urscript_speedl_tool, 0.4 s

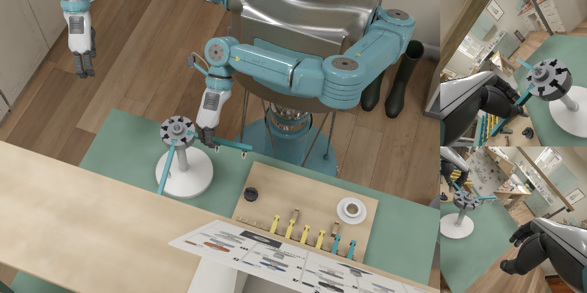R -345 1067 870, 0 100 0, -4 0 -100, 44, tips 15 17 124, 22 76 125, 4 76 125. L -54 1174 718, 4 99 -11, 28 9 95, 11, tips 15 -35 126, 22 -61 127, 3 -60 128. Base. Camera 1400, -2 86 51, 100 2 0

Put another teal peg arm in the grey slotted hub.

speedl(in_tool([0.000, 0.000, 0.000, 0.00, 0.00, 0.00]), a=5) # right
rq_move(139) # right
set_thumb([0.000, 0.000, 0.000]) # right
set_index([0.000, 0.000, 0.000]) # right
set_middle([0.000, 0.000, 0.000]) # right
speedl(in_tool([0.003, -0.056, 0.005, 0.05, 0.06, 0.67]), a=5) # left
rq_move(197) # left
set_thumb([0.000, 0.016, 0.000]) # left
set_index([-0.003, -0.008, -0.002]) # left
set_middle([0.001, -0.012, -0.004]) # left
set_base([0.000, 0.000, 0.000])
